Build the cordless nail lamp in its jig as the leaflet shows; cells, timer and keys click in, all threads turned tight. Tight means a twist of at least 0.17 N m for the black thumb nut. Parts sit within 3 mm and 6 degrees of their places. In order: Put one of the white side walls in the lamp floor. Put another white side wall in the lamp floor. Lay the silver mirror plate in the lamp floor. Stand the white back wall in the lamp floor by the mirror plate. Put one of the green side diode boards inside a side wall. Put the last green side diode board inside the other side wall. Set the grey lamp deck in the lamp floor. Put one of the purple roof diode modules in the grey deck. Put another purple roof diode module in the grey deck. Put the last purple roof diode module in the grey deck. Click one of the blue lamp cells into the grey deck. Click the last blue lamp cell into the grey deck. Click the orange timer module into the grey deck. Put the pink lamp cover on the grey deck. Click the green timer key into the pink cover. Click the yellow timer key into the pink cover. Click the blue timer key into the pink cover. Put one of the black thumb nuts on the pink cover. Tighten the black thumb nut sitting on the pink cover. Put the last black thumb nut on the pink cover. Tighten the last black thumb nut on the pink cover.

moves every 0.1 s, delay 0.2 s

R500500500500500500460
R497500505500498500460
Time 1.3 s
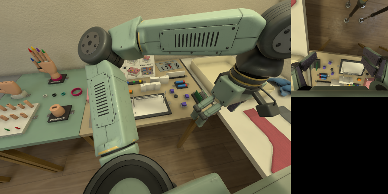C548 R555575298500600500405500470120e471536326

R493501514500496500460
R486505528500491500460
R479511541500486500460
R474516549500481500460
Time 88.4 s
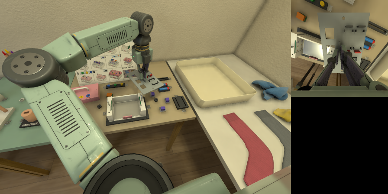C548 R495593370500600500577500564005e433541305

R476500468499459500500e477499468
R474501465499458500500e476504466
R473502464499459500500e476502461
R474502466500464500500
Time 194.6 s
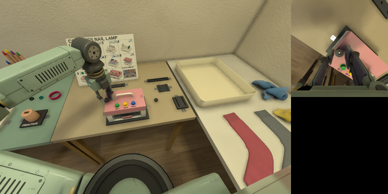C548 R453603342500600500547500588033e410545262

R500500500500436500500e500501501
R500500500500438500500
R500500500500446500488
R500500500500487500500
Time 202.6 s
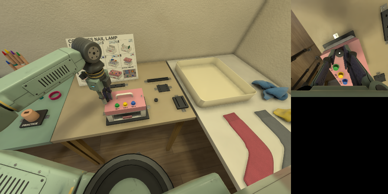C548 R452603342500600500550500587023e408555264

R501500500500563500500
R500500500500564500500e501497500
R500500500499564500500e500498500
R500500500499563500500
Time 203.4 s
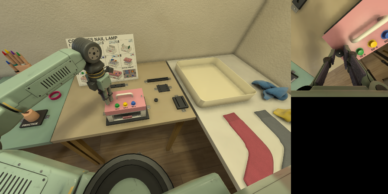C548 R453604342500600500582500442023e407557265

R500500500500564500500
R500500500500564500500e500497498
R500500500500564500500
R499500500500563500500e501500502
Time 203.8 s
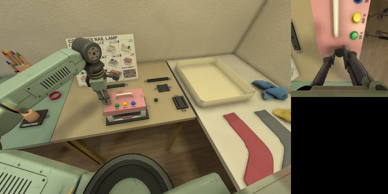C548 R453604342500600500494500400023e407557265

R499500500500564500500e501497500
R499500500500564501500
R500500500500563501500e500501501
R499500500500563500500e500499499
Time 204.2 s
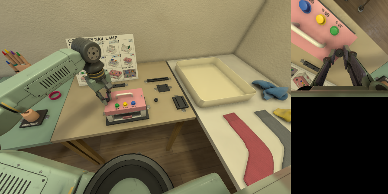C548 R452604342500600500419500441023e407557265

R499500500500563500500
R500500501500555500510
R500500501500514500500
R500500501500468500500
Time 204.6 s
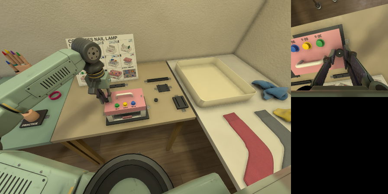C548 R452604342500600500403500523023e407559266

R500500499500443501500e503479494
R500500499500436500500
R500500500500437500500
R500500500500436500500
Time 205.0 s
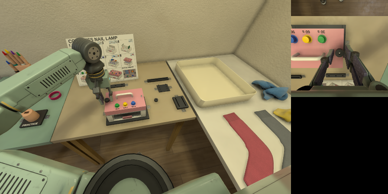C548 R452604342500600500407500463033e408554264

R500500500500437500500
R500500500500437500500
R500500500501437500500e503493499
R500500500501437500500
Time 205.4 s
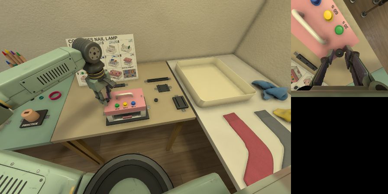C548 R452604342500600500471500404033e410545263

R500500500500438500500e499502499
R500499500500437500500e501498501
R500500501500436500500e498505501
R499500500500437500500e500499499
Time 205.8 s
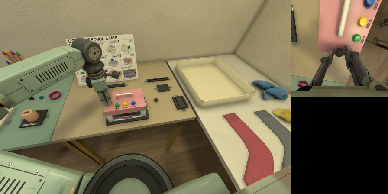C548 R453604342500600500556500417033e410545262

R500500500500436500500e498505500
R500500499500437500500e500499499
R501500500500437500500e499503501
R500500500500436500500e501497499
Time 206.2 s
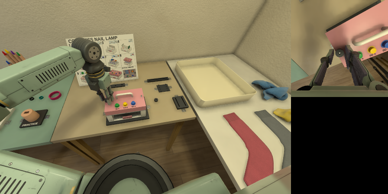C548 R452604342500600500600500491033e410545262

R500500500500436500500e500501500
R499500500500436500500e501497499
R500500500500437500500e499502500
R500500500500437500500e500499500
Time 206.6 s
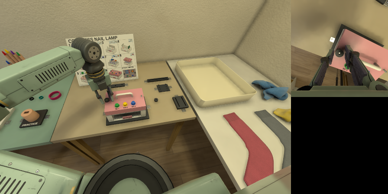C548 R452604342500600500569500573033e410545262

R501500500500438500500e499504501
R500500500500437500500e501498500
R500500500500436500500
R500500500500440500500e506482497
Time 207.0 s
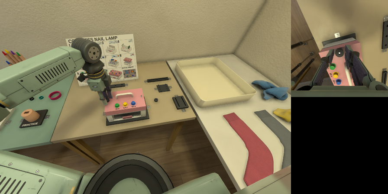C548 R453604342500600500488500599033e410545262

R500500500500462500500
R500500500500484500500
hold
hold
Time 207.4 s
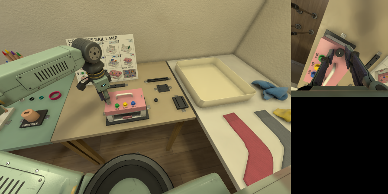C548 R452604342500600500436500577033e412540261

hold
hold
R500500500500524500488
R500500500500549500500
R500501500500562500500
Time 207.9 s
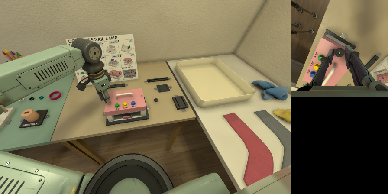C548 R452604342500600500444500583031e411541261

R500501500500562500500e493524505
R500501500500563500500
R500501500500560500500
R500501500500547500497
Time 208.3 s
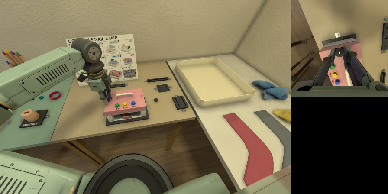C548 R452603342500600500528500596023e409550263

R500501501500532500500
R500501501500523500500
R500501501500521500500
R500501500500520500500
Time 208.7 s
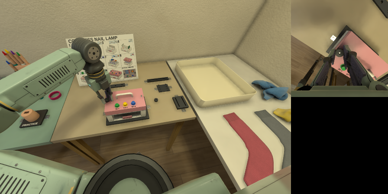C548 R452604342500600500572500569023e408555265

R500501500500523500500e498510502
R500501500500537500500e500501501
R500501501500549500500e500498499
R500501500500543500500
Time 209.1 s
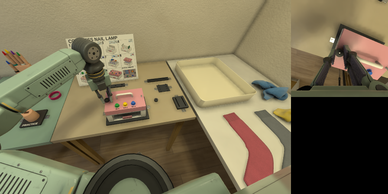C548 R452604342500600500593500537023e407557265

R500501500500531500500
R500501500500523500500
R501501500500521500500e500500500
R501501500500521500500e502490498
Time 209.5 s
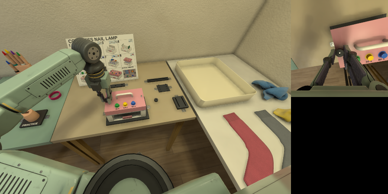C548 R452604342500600500599500488023e407558265

R501501500500523500500
R500501500500537500500
R500500500500549500500
R501500500500544500500e501499502
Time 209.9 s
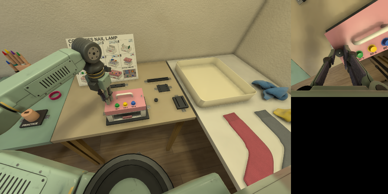C548 R452604342500600500588500452023e407557265

R501500500500532500500e502489498
R501500500500523500500
R500500500500520500500
R500500500500521500500
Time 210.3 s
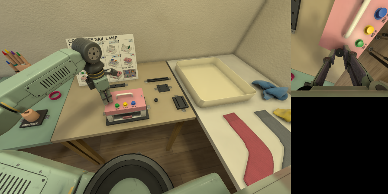C548 R452604342500600500554500416023e407556265

R500500500500523500500
R500501500500537500500e501497500
R500501500500551500500e501496500
R500501500500560500500e500502501
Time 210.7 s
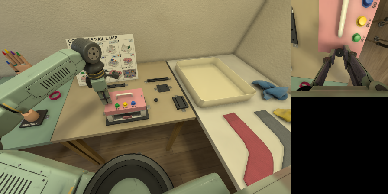C548 R452604342500600500519500402023e407557265

R500501500499562500500e500499500
R500501500500564500500
R500500500500560500500e499507502
R500500500500547500500e500500500
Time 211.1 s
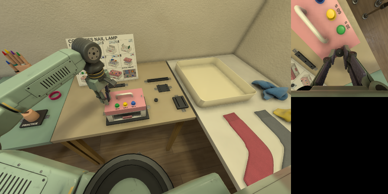C548 R452604342500600500439500421023e407557265

R500500500500531500500e502489498
R500500500500522500500
R500500500500521500500
R500500500500521500500
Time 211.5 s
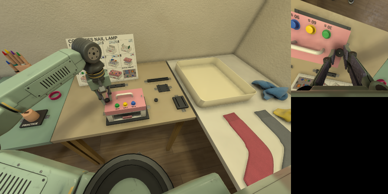C548 R452604342500600500407500463023e407556265

R500500500500523500500
R500500500500536500500
R500500500500544500510
R500500500500511500500
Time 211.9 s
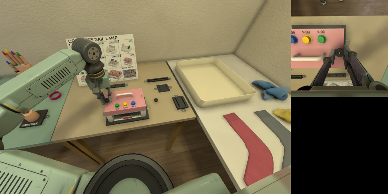C548 R453604342500600500400500499023e407560266

R499500500500471500500
R499500500500458500500
R500500500500468500500
R501501500500477500500
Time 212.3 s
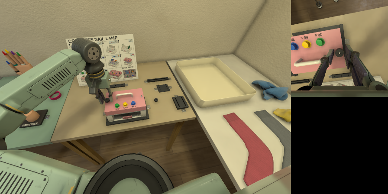C548 R452604342500600500401500485033e407559266

R500500500500479500500
R500500500500479500500
R500500500500477500500
R500500500500463500500e503485496
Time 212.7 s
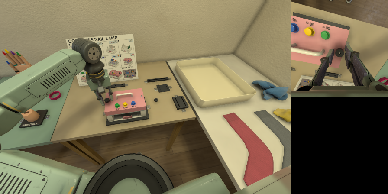C548 R452604342500600500411500455033e407556265

R500500500500448500500
R500499500500440500500
R500500500500437500500
R500500500500437500500e504486496
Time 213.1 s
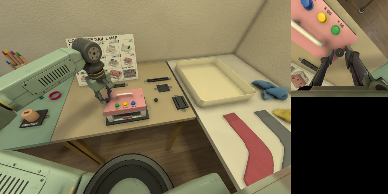C548 R452604342500600500457500410033e409549263

R500500499500437500500e502494498
R500500500500436500500e502494499
R500500500500436500500e500499499
R500500500500436500500e500499499
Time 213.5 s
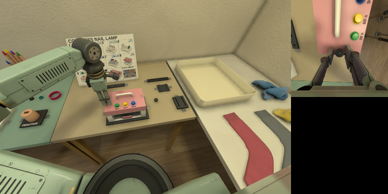C548 R453604342500600500532500405033e410545262

R500500500500438500500e498505500
R500500500500437500500e500500500
R500500500500436500500e499503500
R500500500500436500500e501496499
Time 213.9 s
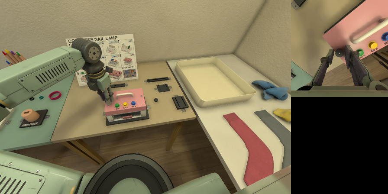C548 R453604342500600500597500476033e410545262

R500500500500436500500e500501500
R500500500500438501500e501497500
R500500500500437500500e499504501
R500499500500436500500e501497500
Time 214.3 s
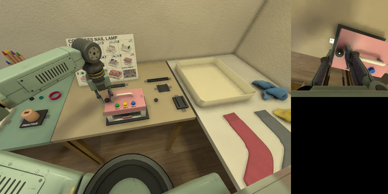C548 R452604342500600500580500561033e410545262

R500500500500436500500e499504501
R500500500500437500500e501498500
R500500500500437500500
R500500500500437500500e501495499
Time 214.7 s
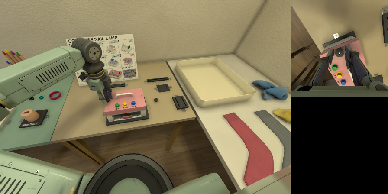C548 R453604342500600500502500600033e410545262

R500500500500446500488
R500501500500487500500e497508501
R500500500500532500500
R501500500500558500500
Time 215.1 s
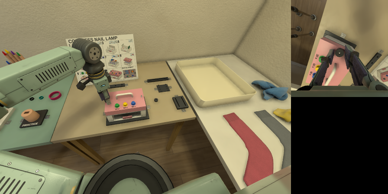C548 R452604342500600500442500581026e411543262

R500500500500564500500
R500500500500564500500
R500500501500563500497e495523506
R500500501500563500500
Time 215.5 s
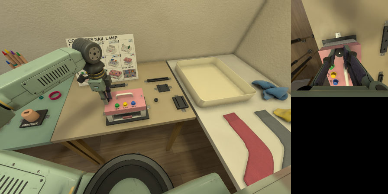C548 R452604342500600500522500597023e408552264

R500500501500560500500e498511503
R500500500500547500500e501497500
R500500500500532500500
R500500500500523500500
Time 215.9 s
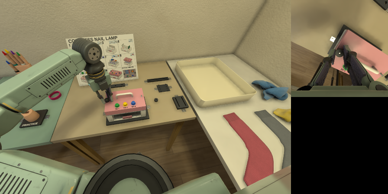C548 R452604342500600500586500551022e407556265

R500500500500521500500
R500500500500521500500
R501500500500523500500
R501500500500537500500e501493498
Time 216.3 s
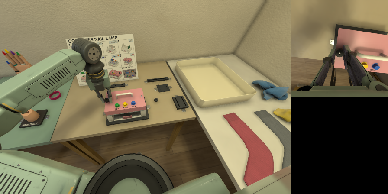C548 R452604342500600500598500522022e407558265

R501500500499552500500
R500500500499562500500e500497499
R500500500500565500500e500499499
R500500500500563500500
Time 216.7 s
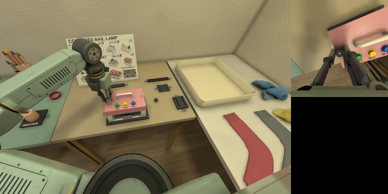C548 R452604342500600500591500458022e407557265

R500500500500564500500e500501500
R500500500500563500500e500499499
R500500500500560500500
R500500500500492500500e500500500
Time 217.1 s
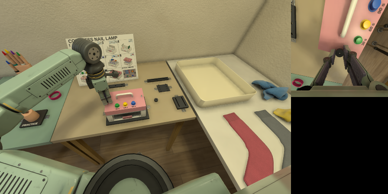C548 R452604342500600500535500406022e407557265

hold
hold
hold
hold
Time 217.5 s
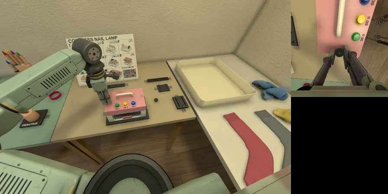C548 R452604342500600500530500405023e407557265

R500499500500500500490
R500499500500500500490
R500499500500500500490
hold
R500499501500502500500
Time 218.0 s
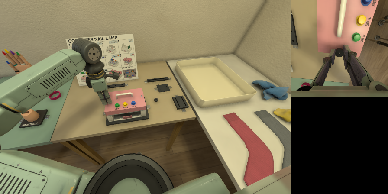C548 R452604342500600500531500405022e407557265

R500499501500514500500
R501499500500528500500
R501499500500536500500e500495497
R500499500500538500500
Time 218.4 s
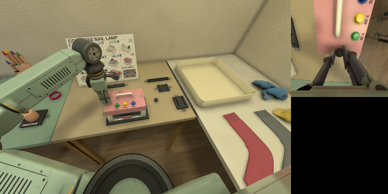C548 R452604342500600500513500401022e407558265

R500499500500539500500e500500500
R500499500500538500500
R501499499500526500500
hold
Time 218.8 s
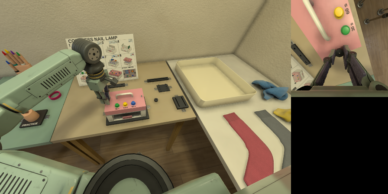C548 R452604342500600500468500405022e407557265

hold
hold
R500498499500501500512
hold
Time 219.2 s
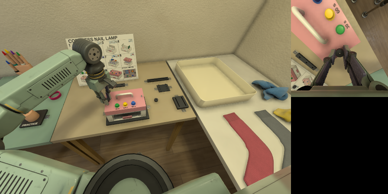C548 R453604342500600500453500412022e407559265

hold
hold
hold
hold
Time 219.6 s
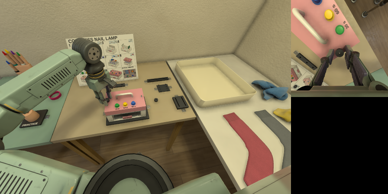C548 R452604342500600500452500412034e407559265

hold
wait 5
R500489500500498500500e503484497
R503478501500495500504e506470496
R514469504500487500500e511463505
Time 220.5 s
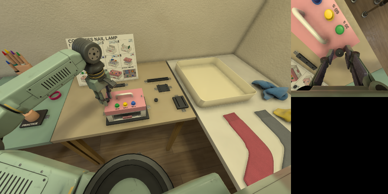C548 R453603342500600500453500412034e407557265

R528470509500477500500
R542477515500468500500
R552486518500462499500e520477537
R554496518500459499500e519489541
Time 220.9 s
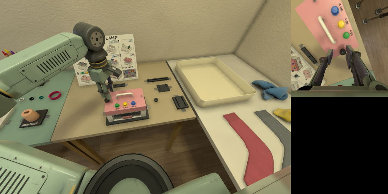C548 R463591345499600500481500402038e413542271

R552501517500458499500e517501544
R549504516500458500500e518504543
R548505516500458500500e520505542
R547508516501457500500e523504539
